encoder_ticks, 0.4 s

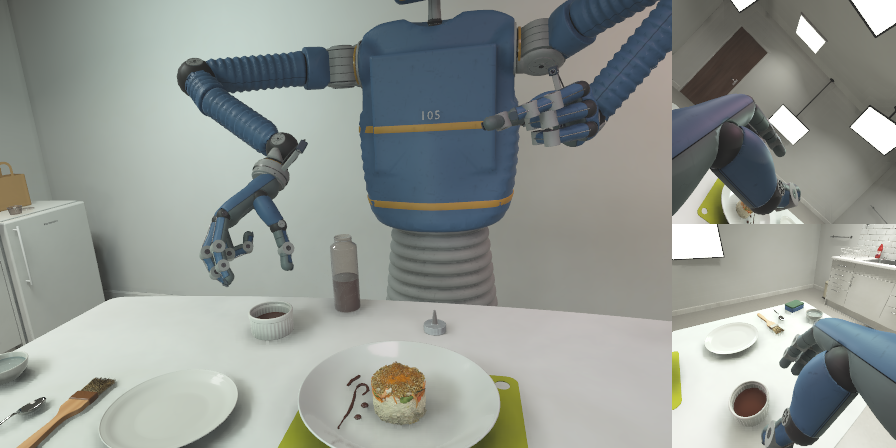R joints 92 56 57 121 22 65 -32, 680 -307 114, 36 35 -87, 70 -71 0, 107, tips 26 8 198, 42 141 200, 11 141 200, -18 65 106. L joints 126 45 9 140 -47 80 40, 600 197 393, 54 -83 -11, -83 -51 -21, 35, tips 27 -33 198, 27 -117 200, 11 -70 120, -18 -65 107. Torso joints 463. Camera 1528 185 447, -91 -33 -25, -32 95 -7
3098,2687,2698,3427,2296,2790,1686,107,26,8,198,42,141,200,11,141,200,-18,65,106,3480,2563,2153,3638,1516,2954,2508,35,27,-33,198,27,-117,200,11,-70,120,-18,-65,107,463

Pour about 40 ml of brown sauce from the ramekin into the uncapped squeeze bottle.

3047,2574,2724,3314,2308,2782,1716,107,26,8,198,42,140,200,11,140,200,-18,64,106,3484,2563,2152,3641,1517,2954,2507,34,26,-32,198,27,-116,200,11,-70,119,-18,-65,106,462
